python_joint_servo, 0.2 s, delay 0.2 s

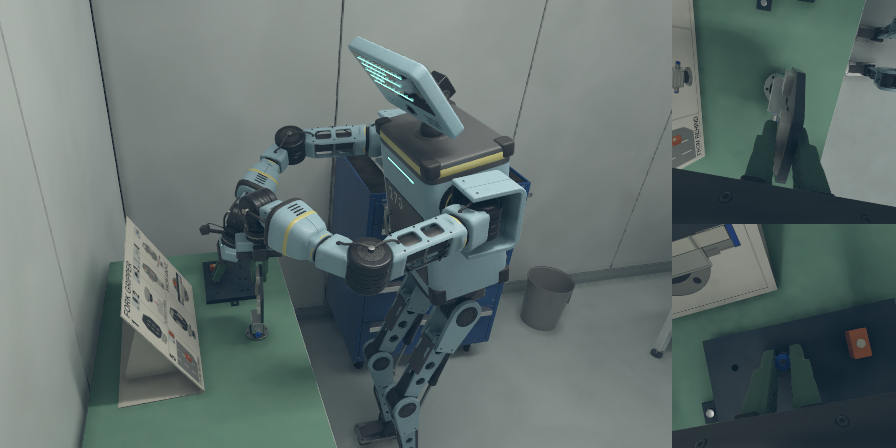R joints 99 20 -114 73 71 -54 68, 616 -138 38, 39 -2 -92, -5 -100 0, 13. L joints 96 21 -78 79 82 -98 -40, 531 99 190, 1 -1 -100, -99 13 -1, 16. Torso joints 497. Camera 734 1199 1008, -30 -81 -51, -95 31 6
right.servo_j([1.733, 0.343, -1.995, 1.271, 1.245, -0.937, 1.184])
right.gripper.move(0.013)
left.servo_j([1.672, 0.360, -1.359, 1.385, 1.428, -1.708, -0.701])
left.gripper.move(0.016)
torso.move(0.497)

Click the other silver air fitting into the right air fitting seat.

right.servo_j([1.753, 0.407, -1.908, 1.352, 1.291, -0.941, 1.313])
right.gripper.move(0.000)
left.servo_j([1.649, 0.366, -1.371, 1.390, 1.412, -1.682, -0.698])
left.gripper.move(0.000)
torso.move(0.496)
